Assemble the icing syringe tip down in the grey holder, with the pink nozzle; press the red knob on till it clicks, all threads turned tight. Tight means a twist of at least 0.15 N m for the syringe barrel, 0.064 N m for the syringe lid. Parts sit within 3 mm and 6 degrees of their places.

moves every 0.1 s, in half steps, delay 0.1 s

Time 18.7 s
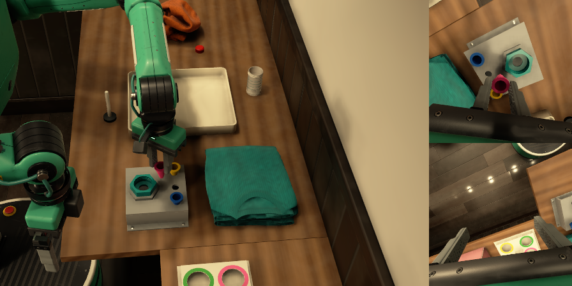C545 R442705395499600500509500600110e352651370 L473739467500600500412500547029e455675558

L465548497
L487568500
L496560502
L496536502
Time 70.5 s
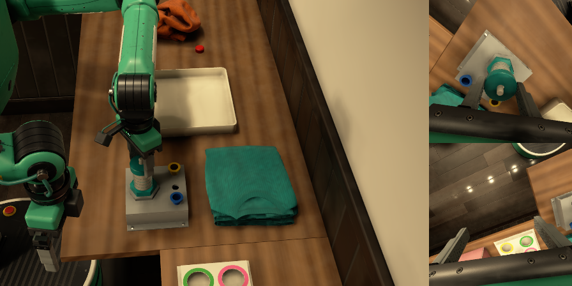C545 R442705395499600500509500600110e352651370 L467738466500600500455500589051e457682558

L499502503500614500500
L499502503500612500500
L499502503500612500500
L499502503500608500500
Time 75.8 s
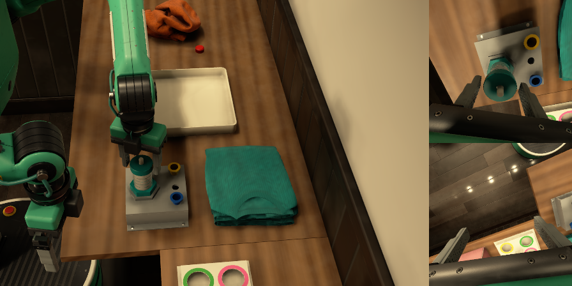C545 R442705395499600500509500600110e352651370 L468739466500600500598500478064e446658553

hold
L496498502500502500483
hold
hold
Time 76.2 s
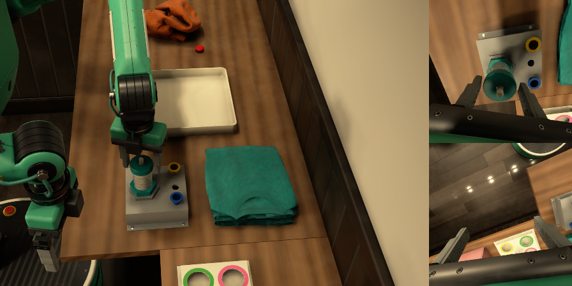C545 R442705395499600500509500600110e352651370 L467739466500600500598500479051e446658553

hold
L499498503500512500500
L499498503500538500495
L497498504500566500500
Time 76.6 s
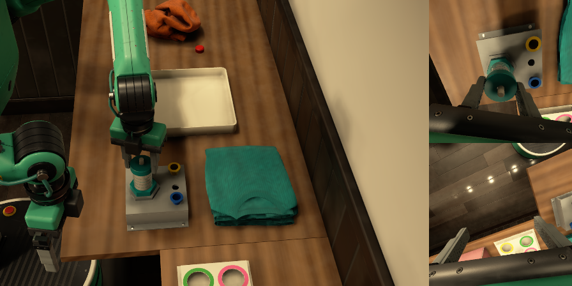C545 R442705395499600500509500600110e352651370 L468739466500600500596500473051e447660553

L497498504499590498500
L499498503499604498500
L499498503500608500500
L501498502500608500500
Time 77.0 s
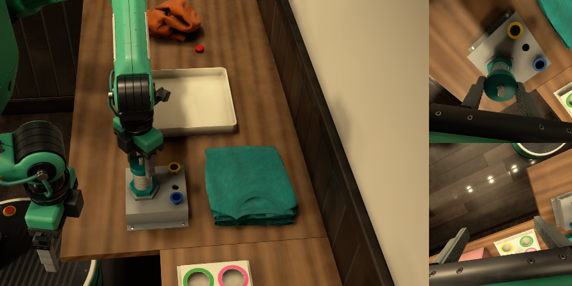C545 R442705395499600500509500600110e352651370 L467739466500600500559500419051e451665556

L499498503499608498500
L499498503499608498500
L499498503499608498500
L501498502499610498500
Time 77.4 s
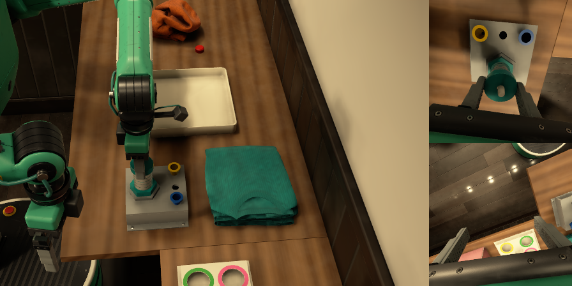C545 R442705395499600500509500600110e352651370 L467739466500600501484500401051e453671557

L501498502499610498500
L499500503499608498500
L499500503499608498500
L499498503499608498500
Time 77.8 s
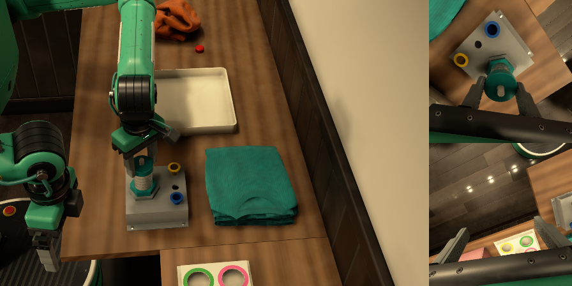C545 R442705395499600500509500600110e352651370 L467739466500600500418500443051e455677558

L501498502500608500500e505518496
L501498502500608500500
L499498503499610498500
L499500503498610496500
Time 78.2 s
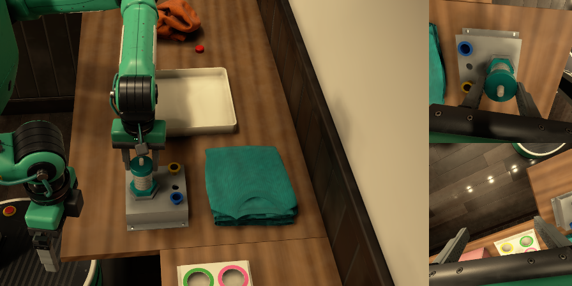C545 R442705395499600500509500600110e352651370 L467739466499600501402499518051e456681558

L501498502499610498500
L501498502499608498500
L500498500499608498500
L498498501499610498500
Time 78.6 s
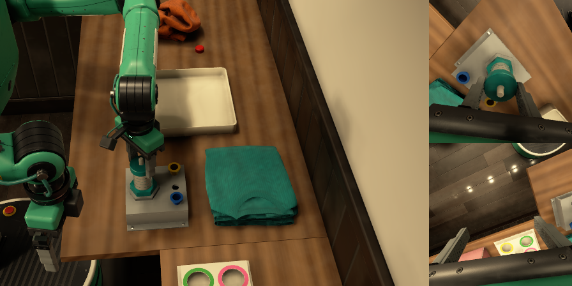C545 R442705395499600500509500600110e352651370 L467739466499600501444499583051e457685558

L498498501499610498500
L498498501499608498500e501508497
L499500503499608498500
L499498503499610498500
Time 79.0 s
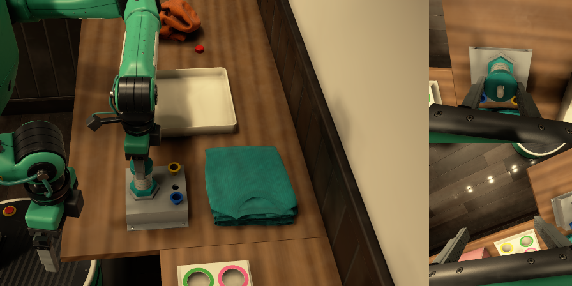C545 R442705395499600500509500600110e352651370 L467740466500600501520499598051e458687558

L499498503500610500500
L498498501500602500500
L498498501500588500500
L499498503499570498500
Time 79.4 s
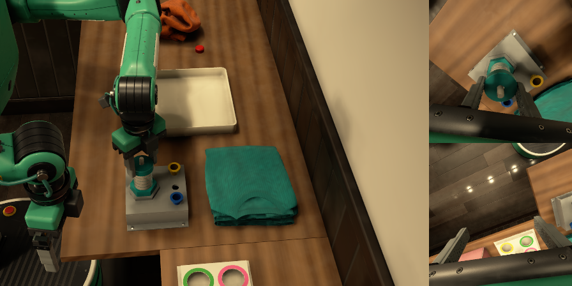C545 R442705395499600500509500600110e352651370 L467740466500600501582500557051e458689558

L499498503499550498500
L499498503499530498500
L499498503500514500500
hold
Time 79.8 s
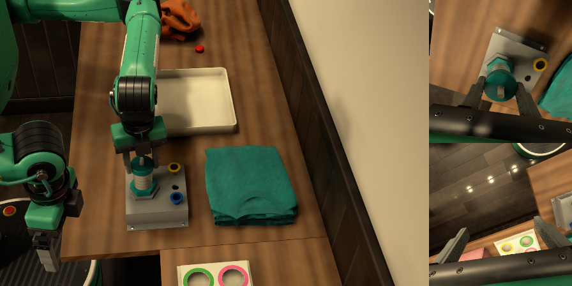C545 R442705395499600500509500600110e352651370 L467740466500600500596500528051e458690558

hold
hold
L498498501499500498514
hold
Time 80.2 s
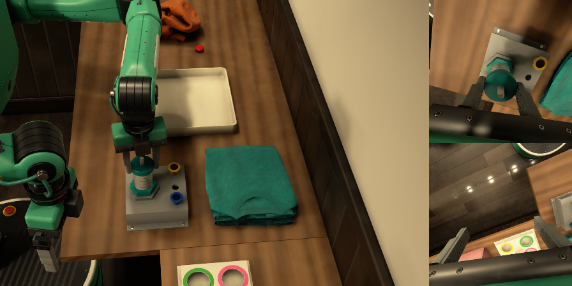C545 R442705395499600500509500600110e352651370 L467740466500600500596500527055e458690558

hold
L497498504
L497498504500488500500
L497498504500464500500
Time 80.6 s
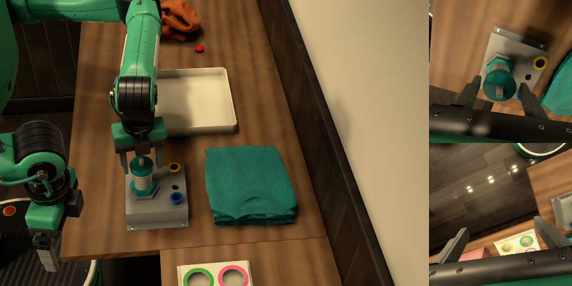C545 R442705395499600500509500600110e352651370 L468740466500600500595500530065e458690558

L498498501500438500500
L498498501500416500500
L497498504500404500500
L497498504500400500500
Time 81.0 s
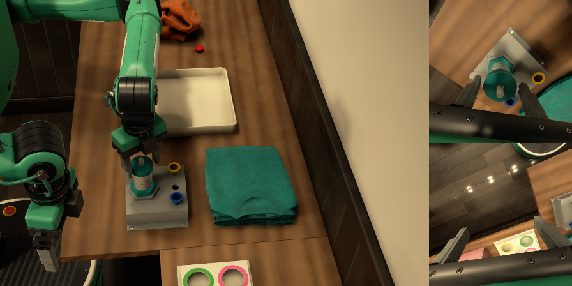C545 R442705395499600500509500600110e352651370 L467740466500600500564500576065e458689558

L499498503499400498500e496484497
L498498501499400498500
L496496502500400500500
L497498504498400501500
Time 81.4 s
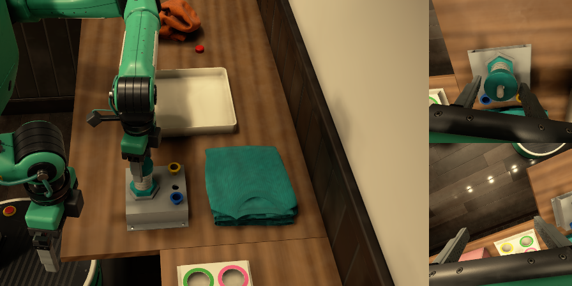C545 R442705395499600500509500600110e352651370 L467740466500600501497499600065e457685558

L499498503498400501500
L499498503500400500500
L498498501500400500500
L496498502499400498500
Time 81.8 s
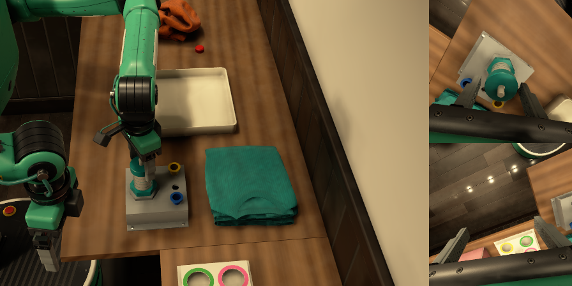C545 R442705395499600500509500600110e352651370 L468740466500600501431500572065e457683558

L497498504499406498500
L497498504500420500500
L499498503500444500500
L498498501500472500500e496492497
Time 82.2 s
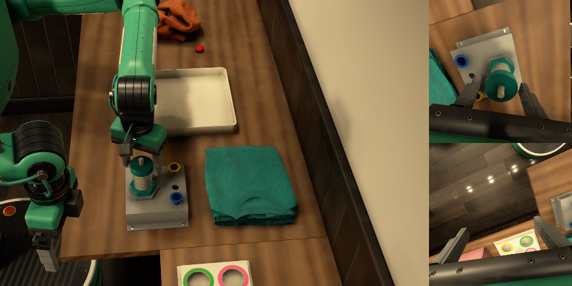C545 R442705395499600500509500600110e352651370 L468740466500600501403500523065e456681558

hold
hold
L497498504500502500483
hold
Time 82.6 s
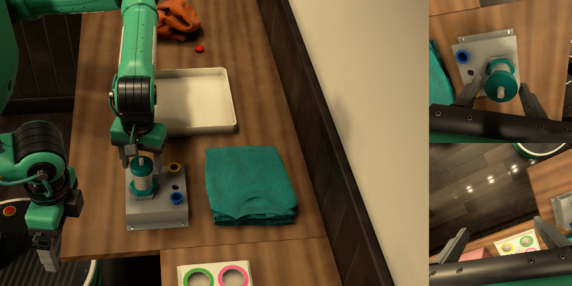C545 R442705395499600500509500600110e352651370 L467740466500600501402500520061e456680558

hold
hold
L499498503500512500500
L499500503500538500496
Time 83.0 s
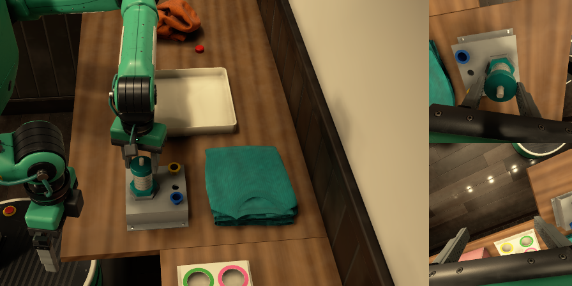C545 R442705395499600500509500600110e352651370 L467740466500600501403500523051e456680558

L498500501498568501500
L498502501500592500500
L499504503500606500500
L499504503500610500500
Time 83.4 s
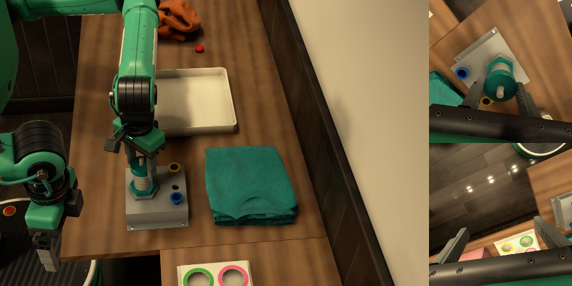C545 R442705395499600500509500600110e352651370 L467740466500600501434500575051e457683558

L499504503500612500500
L499504503500612500500
L499504503500612500500
L499504503500612500500
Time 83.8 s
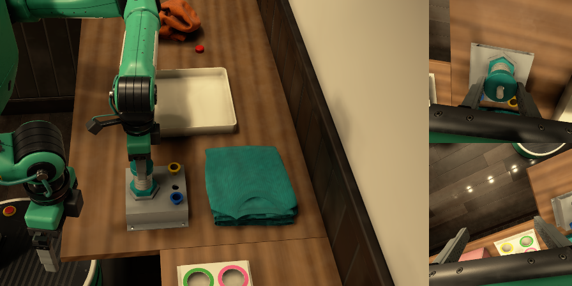C545 R442705395499600500509500600110e352651370 L467740466500600500509500600051e458687558

L499504503502606499500
L499504503502594499500
L499502503500574500500
L497502504500554500494e499500498
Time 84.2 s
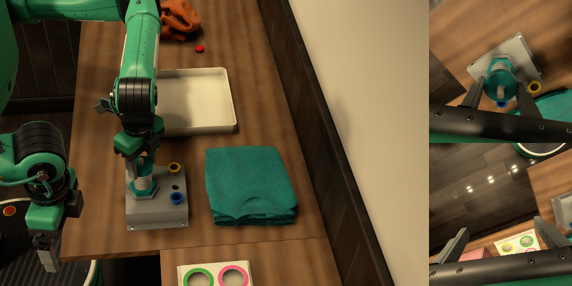C545 R442705395499600500509500600110e352651370 L467740465500600500567500574052e458689558

L498502505500538500500
L499500503499524498500
L499500503500514500500
L500500504502506499500
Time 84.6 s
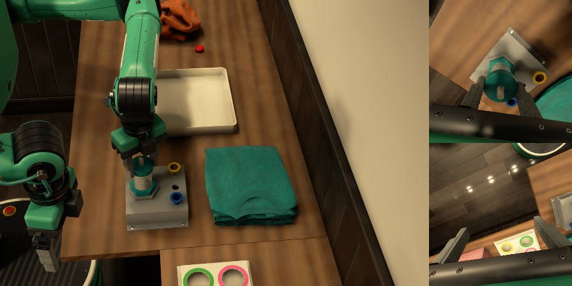C545 R442705395499600500509500600110e352651370 L467741465500600500580500560051e458689558

hold
hold
L499500503502496499500
L498500501502490499500
L498502501
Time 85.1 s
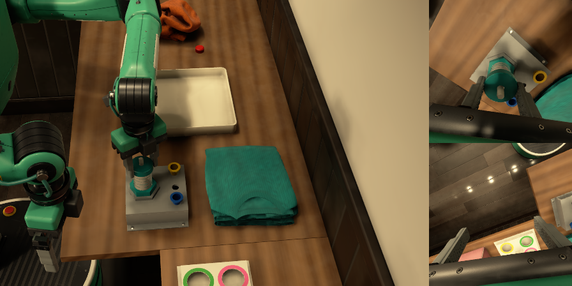C545 R442705395499600500509500600110e352651370 L467741465500600500579500561051e458689558

L496504502
hold
L498506501500498500515
hold
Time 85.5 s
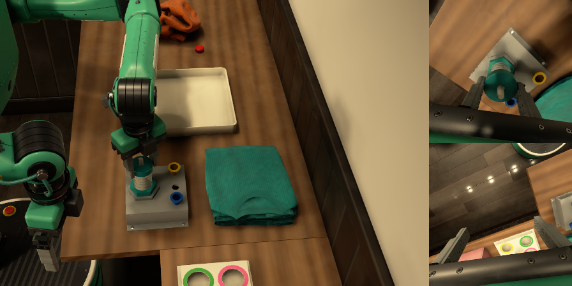C545 R442705395499600500509500600110e352651370 L467741465500600500578500563055e458689558

hold
L497496504
hold
L497484504
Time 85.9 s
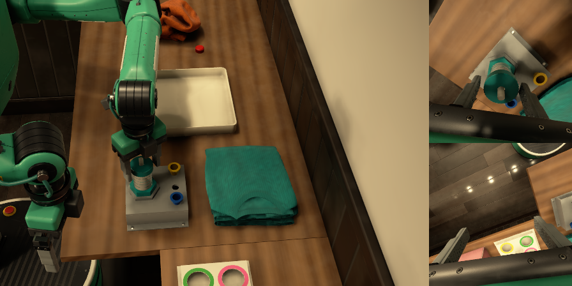C545 R442705395499600500509500600110e352651370 L467741465500600501577500563066e458689558

L499470503
L496448502
L497432508
L503432534499496498500
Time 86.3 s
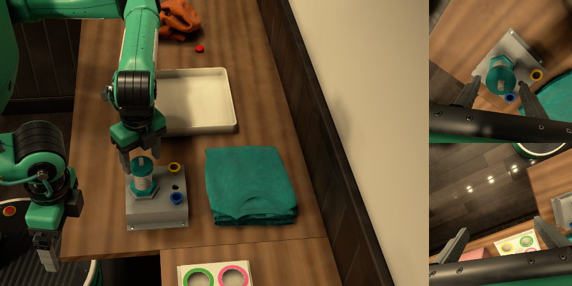C545 R442705395499600500509500600110e352651370 L467732465500600500577500563066e457684558

L509446565500490500480
L513464591500486500500
L518480607500486500500
L519490613500486500500
